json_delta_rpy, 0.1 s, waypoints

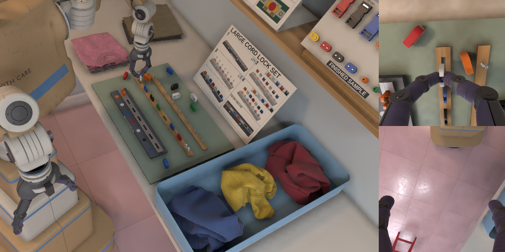R 388 -130 350, 0 0 -100, 0 100 0, 126, tips 0 -74 146, 0 74 147. L 5 584 63, 0 0 -100, 34 94 0, 0, tips 0 8 146, 0 -7 147. Base. Camera 812 -316 1153, -33 57 -75, 77 63 14

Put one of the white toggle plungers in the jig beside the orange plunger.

{"right": {"position": {"x": -0.1, "y": 0.1, "z": 0.1}, "rotation": {"roll": 0.1, "pitch": -0.1, "yaw": 0.0}}, "left": {"position": {"x": 25.3, "y": -52.5, "z": 21.8}, "rotation": {"roll": -0.2, "pitch": 0.1, "yaw": 0.0}, "thumb": {"thumb_x": 0.0, "thumb_y": -7.8, "thumb_z": -3.3}, "index": {"index_x": 0.0, "index_y": 12.9, "index_z": -5.9}}, "base": {"forward": 0.4, "left": 0.0, "turn_left": -0.1}}
